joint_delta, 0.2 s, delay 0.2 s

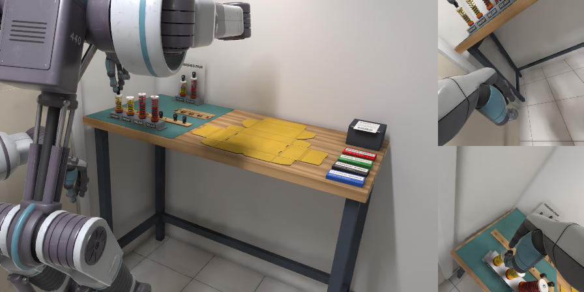R joints 112 13 -98 110 50 -91 102, 630 172 982, 0 -1 -100, 100 -5 0, 10, tips 22 36 153, 23 80 155, 9 54 91. L joints -22 25 -17 140 -16 -58 36, 274 170 688, 0 0 -100, -100 0 0, 20, tips 22 -38 153, 30 -78 154, 6 -78 154. Torso joints 473. Base. Camera -753 -479 1333, 92 16 -36, 19 -98 6

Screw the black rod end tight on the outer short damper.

R518591479511558829060501t500500500i500500500m500500502 L500500500499501501500501t500500500i500499500m500500500
